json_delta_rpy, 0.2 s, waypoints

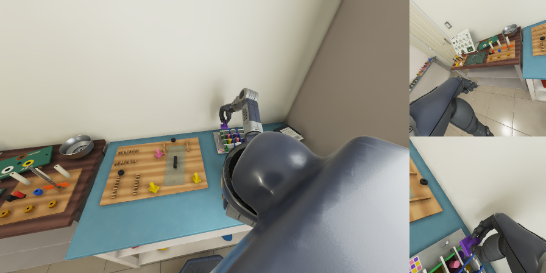R 415 -684 148, 0 0 -100, 96 -29 0, 8, tips 15 35 124, 24 58 125, 7 58 125, -10 43 56, -22 42 51. L 354 393 374, 0 0 -100, -100 0 0, 96, tips 15 12 123, 21 -106 124, 4 -106 125, -13 -107 122, -28 -104 102. Base. Head -52 44. Camera 83 -65 693, 44 -57 -70, -79 -62 0

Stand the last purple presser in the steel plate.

{"right": {"position": {"x": -10.5, "y": -23.2, "z": -36.7}, "rotation": {"roll": -0.2, "pitch": -0.1, "yaw": 1.8}, "grip": 0.00, "thumb": {"thumb_x": 0.4, "thumb_y": 10.1, "thumb_z": -3.0}, "index": {"index_x": -1.2, "index_y": -5.3, "index_z": -1.5}, "middle": {"middle_x": -0.3, "middle_y": -5.2, "middle_z": -2.1}, "ring": {"ring_x": -0.1, "ring_y": 0.2, "ring_z": -0.1}, "little": {"little_x": 1.1, "little_y": -1.8, "little_z": 1.4}}, "left": {"position": {"x": 0.1, "y": 0.5, "z": -0.1}}, "base": {"forward": 0.0, "left": 0.1, "turn_left": 0.0}}
